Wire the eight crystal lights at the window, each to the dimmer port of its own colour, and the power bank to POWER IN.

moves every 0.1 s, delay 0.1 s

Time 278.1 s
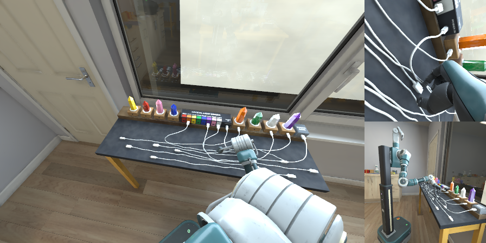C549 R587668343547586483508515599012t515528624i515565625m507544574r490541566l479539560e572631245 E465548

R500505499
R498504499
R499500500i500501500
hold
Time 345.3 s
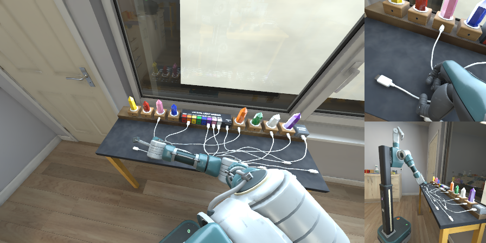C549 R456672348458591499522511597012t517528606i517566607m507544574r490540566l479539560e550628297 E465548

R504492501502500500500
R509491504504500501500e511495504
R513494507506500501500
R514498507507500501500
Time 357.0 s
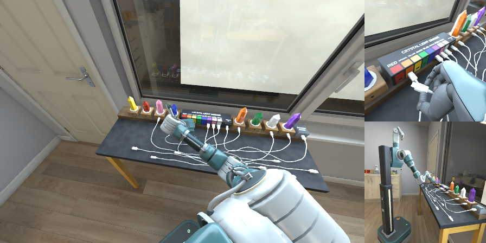C549 R510653375489590541597501523005t518532607i518559609m507545563r490543556l478542551e552628296 E465548

R540502501500520499500e506498500
R535505502500520499500e501499501
R525511504500520499500e490501504
R515515506500520500500
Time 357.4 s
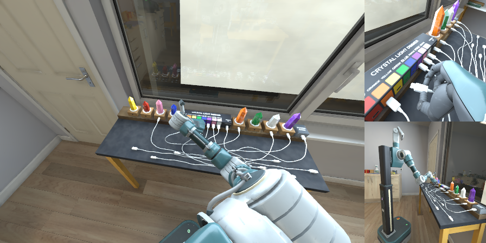C549 R525656376501591542600500496005t518533607i521559609m507545563r490543556l478542551e552627296 E465548

R507517507500514500500
R503515506500508500500
R502509503
hold
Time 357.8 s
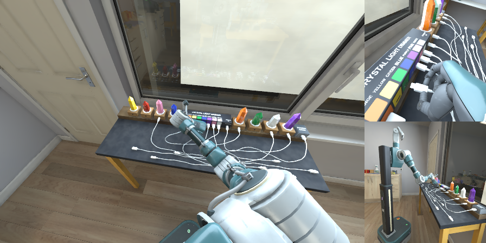C549 R527662379507591541598501481005t518533607i521559609m507545563r490543556l478542551e547628297 E465548

R500499499
hold
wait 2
R497499503499506501500
R495499506497511501500
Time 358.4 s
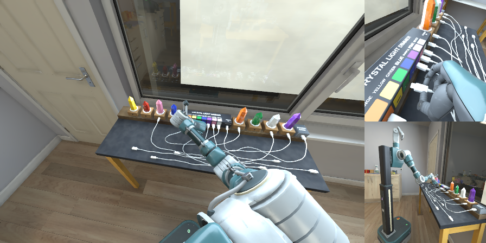C549 R527662380508591541598501479005t518533607i521559609m507545563r490543556l478542551e546628298 E465548

R496499506498509501500
R499500504
R501500501t503512494i500487492
R501499501500500500500
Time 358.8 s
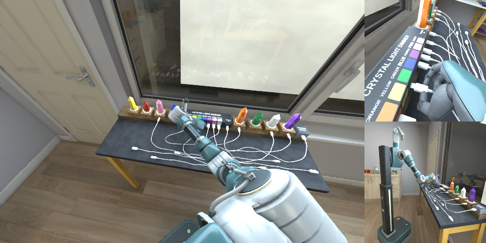C549 R526662381510592538596501471005t518533607i521559609m507545563r490543556l478542551e541626301 E465548

R501499502
R500499502
R500499503t501514493
R501499503t501517491i503485491
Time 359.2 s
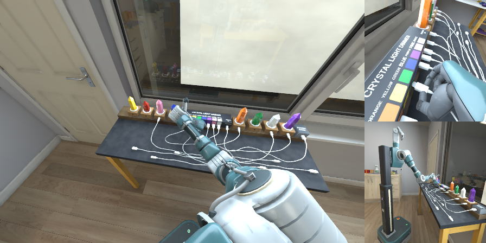C549 R526662383510592538596501471005t519532607i518559609m507545563r490543556l478542551e541626302 E465548

R501499503t502519490i504483489
Rt502521488i504481487
Rt503523486i505479485
Rt503525484i506477483
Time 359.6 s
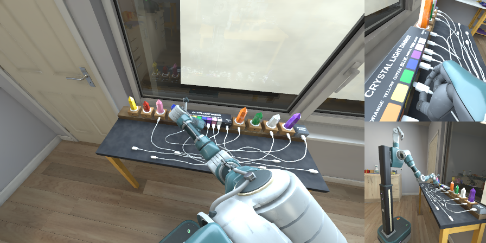C549 R526662383510592538596501471005t519532607i518559609m507545563r490543556l478542551e541626302 E465548

hold
R501499500
R501499498
R500499497
R499499496
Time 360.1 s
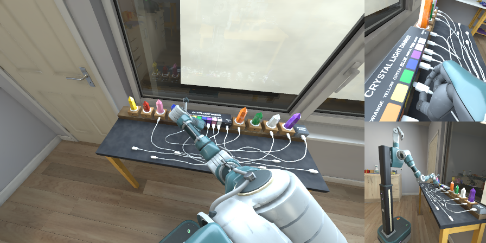C549 R526662382510592538596501471005t519532607i518559609m507545563r490543556l478542551e541626302 E465548

R499499495t502522487i505480487m500500499
R499499494t500517490i503484490m500500498r500501499l500500499
R499499495t499513493i502488493
Ri502488493m500501500r500500499
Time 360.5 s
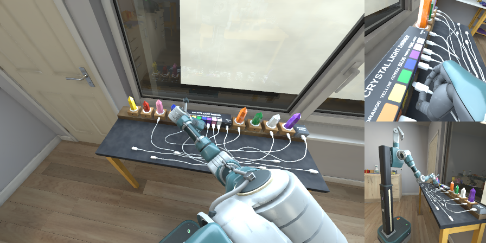C549 R526662381510592538596501472005t520532607i518559609m507545561r490544555l477542550e541627301 E465548

Rm500500501r500499500l501500500
hold
hold
hold
R500498499500493501500
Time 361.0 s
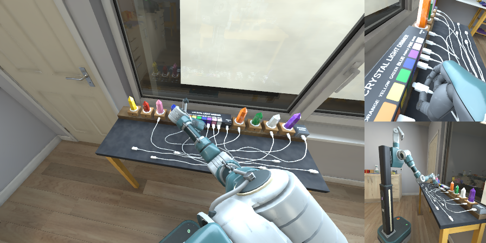C549 R526662381510592538596501471005t519532607i518559609m507545562r490543555l478542550e541627300 E465548

R501497499500488501500
R501498500500489501500
R501499501
R499498503
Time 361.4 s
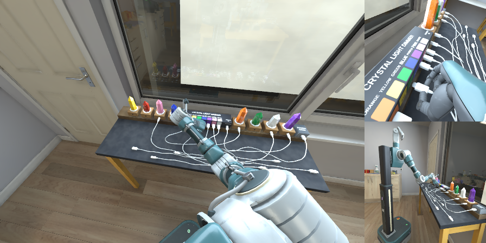C549 R526662381504592539599502484005t519532607i518559609m507545562r490543555l478542550e545627299 E465548

R499497502
R499498501
R500500500
R500501500
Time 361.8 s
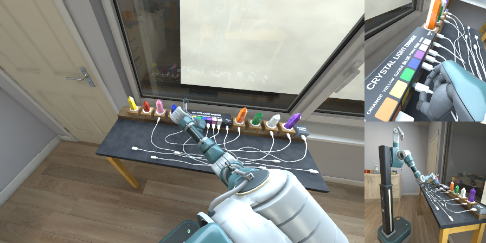C549 R526662382504592538599502484005t519532607i518560609m507545562r490543555l478542550e545627300 E465548

R501502500e502498503
Rl500500501
R502500499t500515492i503485491m500500501
R502498499t501517490i504483489
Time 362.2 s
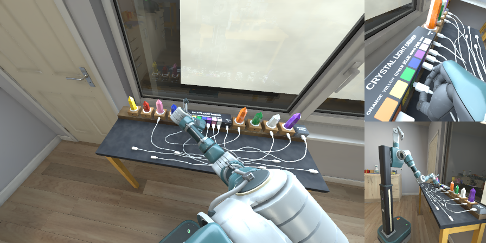C549 R526662383504592539599502484005t519532607i518560609m507545562r490543555l478542551e546626300 E465548

R502497499t501515492i503485491
R500497500t501517490i502483489
R499497500t501513493i503487492m500500499
R499498501i503487493
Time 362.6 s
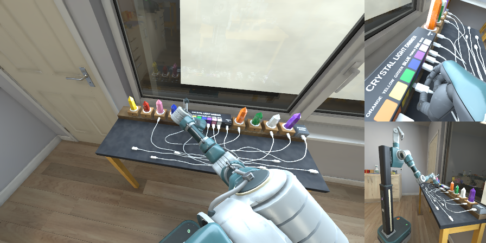C549 R527662383504592539599502484005t518532607i519560609m506545563r490543555l478542551e546626300 E465548

R499500501t501514493i501486492
R499501501t502516491i501484490
R499500501t502518490i502482488m500500501
Rt503521488i505480486
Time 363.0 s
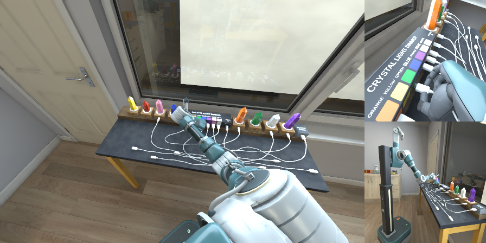C549 R526662383504592539599502483005t518532607i518560609m507545562r490543555l478542551e545626301 E465548

Rt503523486i505478484
Rt503525484i505476482
hold
Ri505476482
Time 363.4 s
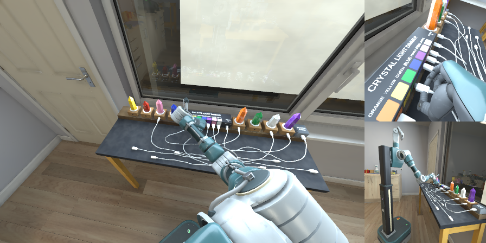C549 R526662383504592538599502483005t518533607i518560609m506545563r490543555l478542551e545626301 E465548

hold
R499500501500501500500t504528481i506473479
R499500502500502500500t504528480i506473478
R500500503501504500500
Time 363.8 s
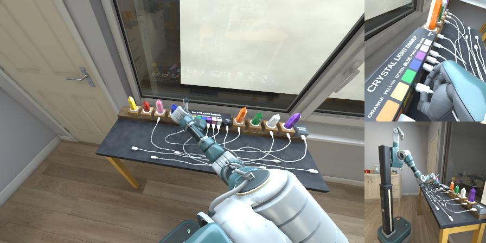C549 R526662384505592538598502482005t517533607i518560609m506545563r490543555l478542551e545626301 E465548

R500500504501506500500
R500500505500507500500
R500499506500508500500
R500499506500506500500
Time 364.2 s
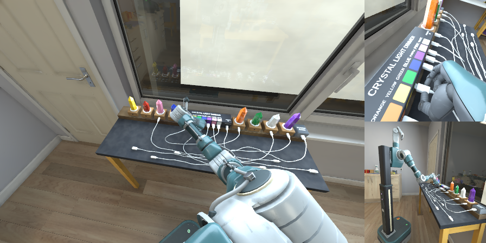C549 R527662385508592538597502474005t516533607i518561609m506545563r490543555l478542551e541625303 E465548

hold
R501499503500501500500
R501498502t508526483i507471477
hold
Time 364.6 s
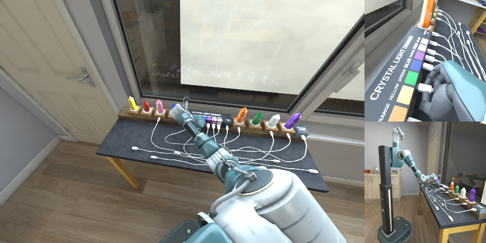C549 R527662385510592537595502470003t514535605i518561609m506545563r490543555l478542551e540625304 E465548

hold
R501498503501501500500
R501498504
R501498506501502500500
R501498507500502500500
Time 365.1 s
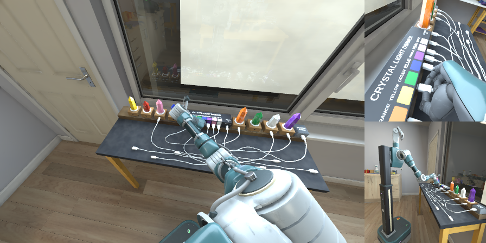C549 R527662386510592537595502469003t514535605i518561609m506545563r490543555l478542551e539624305 E465548

hold
hold
R500497503501500500500
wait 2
R500497502t505514493i504483490
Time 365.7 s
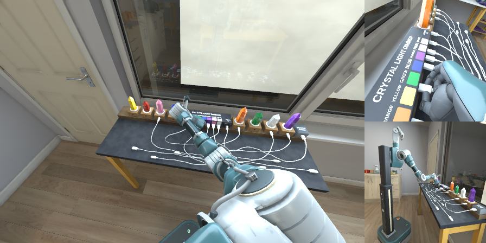C549 R527662386511592537595502468003t514535605i518561609m506545563r490543555l478542551e538624305 E465548

R500498500t501500500i500499500
R500498498t500499500i500501500
R499498497t500498500i500502500
Rt500498500i500502499
R499498497t500497500i500502500
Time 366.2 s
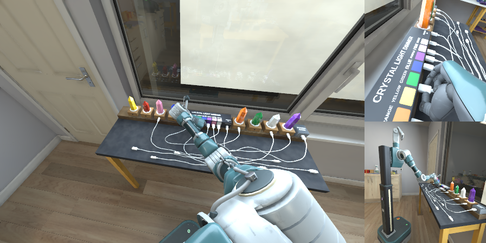C549 R526662385511592537595502468007t514533606i518563610m506545563r490543555l478542551e538624304 E465548

R499493496t501494501i499506499m500499504r500498504l501498502
R499488495t502495500i499504498m500498507r500499504l500499502
R499485495t503497500i500502498m500498508r500498507l500499504e498501499
R499485495m500500506r500499504l500499503e487505493
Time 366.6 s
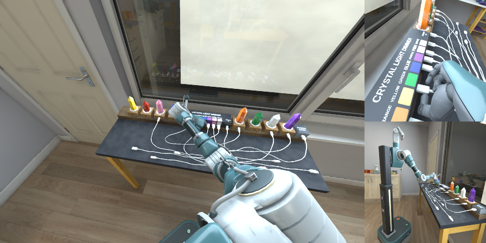C549 R526659384511592537595502468014t515527606i517568608m507544568r490542559l478541553e539625304 E465548

R499489496m500500504l501498504e485506493
Rr500500502l501499503
Rm500500502l501499504
Ri500499500r500500502l500500502
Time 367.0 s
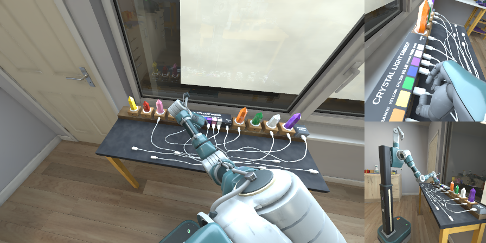C549 R526656384510592537595502468014t517527606i517568608m506543573r490541563l478539557e535626302 E465548

Rr500500502l500500502
R500494495t500501500e492503495
R501486489499498499500t501508498i501493498m500500499r499500500l501500499e481509485
R510484483497495497500t500502500i500498500m499500500r500500501l501500500e485512479
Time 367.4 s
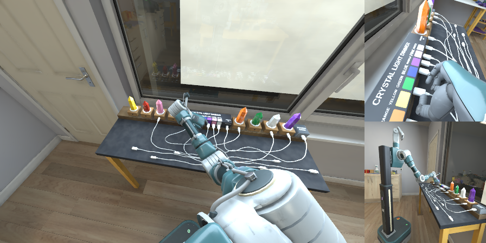C549 R526655383510592537595502468013t517527606i517567607m507543574r490541565l478539560e532628299 E465548

R524487478493490495500t501506498i501494498m500500499r500499500l500500499e505513478
R538493477491486493500t502514494i503487493m500500497r500500498l500501498e520513476
R544496477489484493500t500499500i500499500m500500501r500500501l500500501e520513472
R545498477489483493500t499494503i498506503r500500501e514512469
